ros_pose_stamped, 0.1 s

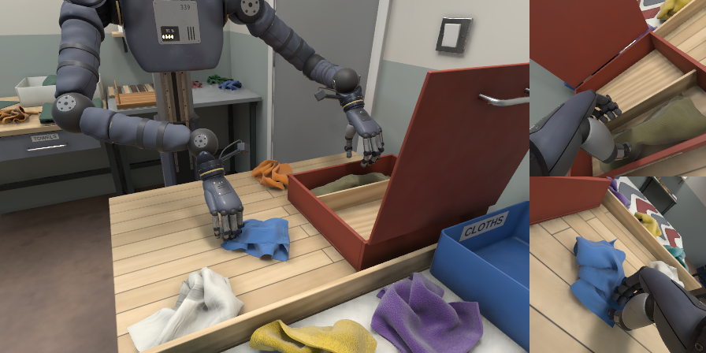R 542 -1 818, -2 0 -100, 99 15 -2, 11, tips 15 33 124, 21 59 125, 4 58 125, -12 62 121, -28 61 109. L 505 394 927, 0 0 -100, -100 -8 0, 50, tips 15 -14 124, 21 -79 125, 4 -79 125, -13 -79 122, -27 -82 110. Base. Camera 1165 -195 1304, -81 37 -46, 41 91 1
right_pose: {position: {x: 0.5419, y: -0.0007, z: 0.8177}, orientation: {x: -0.653, y: -0.757, z: 0.005, w: 0.006}}
right_gripper: {position: 0.0106}
right_thumb: {thumb_x: 0.0153, thumb_y: 0.0331, thumb_z: 0.1245}
right_index: {index_x: 0.0209, index_y: 0.0594, index_z: 0.1250}
right_middle: {middle_x: 0.0040, middle_y: 0.0581, middle_z: 0.1250}
right_ring: {ring_x: -0.0122, ring_y: 0.0618, ring_z: 0.1212}
right_little: {little_x: -0.0276, little_y: 0.0609, little_z: 0.1095}
left_pose: {position: {x: 0.5049, y: 0.3939, z: 0.9274}, orientation: {x: 0.733, y: -0.680, z: -0.001, w: 0.001}}
left_gripper: {position: 0.0499}
left_thumb: {thumb_x: 0.0148, thumb_y: -0.0144, thumb_z: 0.1244}
left_index: {index_x: 0.0212, index_y: -0.0793, index_z: 0.1252}
left_middle: {middle_x: 0.0042, middle_y: -0.0793, middle_z: 0.1249}
left_ring: {ring_x: -0.0130, ring_y: -0.0795, ring_z: 0.1217}
left_little: {little_x: -0.0270, little_y: -0.0818, little_z: 0.1095}
base: {forward: 0.0000, left: 0.0000, turn_left: 0.000}

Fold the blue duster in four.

right_pose: {position: {x: 0.5414, y: -0.0017, z: 0.8117}, orientation: {x: -0.653, y: -0.757, z: 0.011, w: 0.009}}
right_gripper: {position: 0.0029}
right_thumb: {thumb_x: 0.0153, thumb_y: 0.0381, thumb_z: 0.1245}
right_index: {index_x: 0.0209, index_y: 0.0554, index_z: 0.1250}
right_middle: {middle_x: 0.0040, middle_y: 0.0541, middle_z: 0.1250}
right_ring: {ring_x: -0.0122, ring_y: 0.0578, ring_z: 0.1212}
right_little: {little_x: -0.0276, little_y: 0.0549, little_z: 0.1095}
left_pose: {position: {x: 0.5053, y: 0.3940, z: 0.9271}, orientation: {x: 0.733, y: -0.680, z: -0.001, w: 0.001}}
left_gripper: {position: 0.0500}
left_thumb: {thumb_x: 0.0149, thumb_y: -0.0141, thumb_z: 0.1244}
left_index: {index_x: 0.0212, index_y: -0.0794, index_z: 0.1252}
left_middle: {middle_x: 0.0042, middle_y: -0.0794, middle_z: 0.1249}
left_ring: {ring_x: -0.0129, ring_y: -0.0796, ring_z: 0.1217}
left_little: {little_x: -0.0270, little_y: -0.0819, little_z: 0.1095}
base: {forward: -0.0001, left: 0.0000, turn_left: 0.000}
